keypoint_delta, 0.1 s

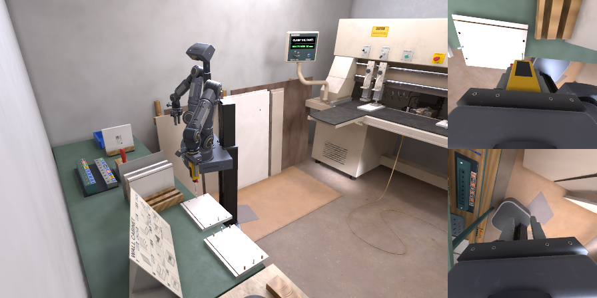R -398 789 2163, 0 100 0, 47 0 88, 34. L -168 754 1282, 1 100 1, -58 0 82, 42. Base. Camera 946, 0 43 90, 100 1 0

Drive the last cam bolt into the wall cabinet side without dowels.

R500500500 L500509501505500491493500507 B500500500
